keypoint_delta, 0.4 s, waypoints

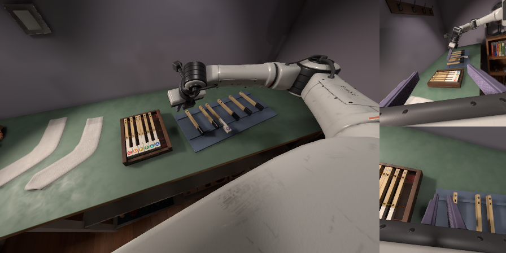R -42 396 446, -22 85 48, 91 0 41, 21. L -458 238 82, 71 12 70, 68 13 -72, 128. Base. Head -27 50. Camera 499, 0 77 64, 100 0 0

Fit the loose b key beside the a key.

R659502547497503493495503496 L500500500 B500500500 E500500
